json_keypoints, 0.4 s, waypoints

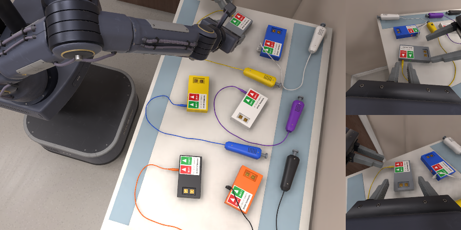R 602 162 852, 30 72 -63, 93 -38 0, 77. L 565 269 848, 72 -30 -63, -38 -93 1, 20. Base. Camera 589 -433 1626, -9 34 -94, 96 28 1
{"right": {"points": [566.5, 74.9, 927.2, 557.1, 179.8, 852.0, 647.0, 143.2, 852.3]}, "left": {"points": [478.8, 304.9, 922.9, 557.5, 250.6, 847.7, 572.7, 287.7, 847.5]}, "base": [0.0, 0.0, 0.000]}

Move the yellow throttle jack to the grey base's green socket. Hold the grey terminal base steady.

{"right": {"points": [567.9, 77.1, 925.4, 557.9, 182.0, 850.1, 648.0, 145.9, 850.4]}, "left": {"points": [478.8, 305.6, 922.1, 558.1, 252.6, 846.6, 572.7, 289.9, 846.4]}}
